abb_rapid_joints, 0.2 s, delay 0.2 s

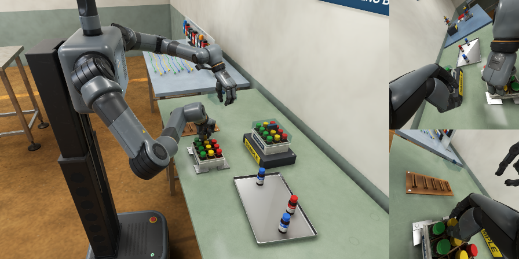R joints 31 45 -68 118 27 -51 29, 449 11 88, 1 2 -100, 60 80 2, 16, tips 17 29 124, 25 62 125, 6 61 124, -14 43 56. L joints 45 59 -49 118 68 -57 7, 550 81 232, 0 -1 -100, -57 82 -1, 21, tips 17 -29 123, 25 -66 124, 6 -65 125, -13 -40 66. Torso joints 805. Base. Camera 298 -980 797, 9 83 -56, 99 -11 -1
T_ROB_R: MoveAbsJ [31.4,44.7,-68.0,118.2,27.1,-50.6,29.0], vmax, fine, tool0;
T_ROB_R: g_MoveTo 16.0;
T_ROB_R: Set_thumb [17.1,28.8,123.5];
T_ROB_R: Set_index [24.8,61.7,125.1];
T_ROB_R: Set_middle [5.6,60.9,124.4];
T_ROB_R: Set_ring [-13.6,43.0,56.0];
T_ROB_L: MoveAbsJ [44.7,58.7,-49.3,117.6,67.9,-57.4,7.0], vmax, fine, tool0;
T_ROB_L: g_MoveTo 20.5;
T_ROB_L: Set_thumb [16.6,-28.6,123.3];
T_ROB_L: Set_index [25.2,-65.9,124.3];
T_ROB_L: Set_middle [5.6,-65.4,124.6];
T_ROB_L: Set_ring [-13.1,-40.3,66.5];
Set_torso [805.5];
Set_base [0.0,0.0,0.0];

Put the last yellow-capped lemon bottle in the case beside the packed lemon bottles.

T_ROB_R: MoveAbsJ [31.0,44.2,-68.3,117.2,26.5,-49.8,28.8], vmax, fine, tool0;
T_ROB_R: g_MoveTo 1.3;
T_ROB_R: Set_thumb [18.1,34.9,122.5];
T_ROB_R: Set_index [24.8,57.7,124.1];
T_ROB_R: Set_middle [5.6,58.9,123.4];
T_ROB_R: Set_ring [-13.4,43.1,56.1];
T_ROB_L: g_MoveTo 20.8;
T_ROB_L: Set_thumb [16.7,-28.9,123.4];
T_ROB_L: Set_index [25.4,-65.8,124.3];
T_ROB_L: Set_ring [-13.3,-40.4,65.9];
